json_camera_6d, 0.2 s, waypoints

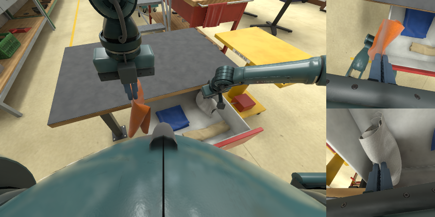R 238 -64 619, 13 21 97, -95 30 6, 3. L -83 -38 329, -7 59 80, 96 -17 21, 3. Base. Head 0 54. Camera 1224, 0 -58 -81
{"right": {"position": [0.238, -0.064, 0.619], "rotation": [0.277, 0.930, -0.241, -0.952, 0.300, 0.065], "gripper": 0.003}, "left": {"position": [-0.083, -0.038, 0.329], "rotation": [-0.262, -0.786, 0.560, 0.963, -0.173, 0.208], "gripper": 0.003}, "base": [0.000, 0.000, 0.000], "head": [0.001, 0.950]}

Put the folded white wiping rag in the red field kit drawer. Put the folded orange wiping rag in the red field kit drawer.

{"right": {"position": [0.221, -0.049, 0.629], "rotation": [0.278, 0.929, -0.243, -0.950, 0.303, 0.073], "gripper": 0.006}, "left": {"position": [-0.083, -0.038, 0.329], "rotation": [-0.264, -0.786, 0.559, 0.962, -0.174, 0.208], "gripper": 0.002}, "base": [0.000, 0.000, 0.000], "head": [0.002, 0.949]}
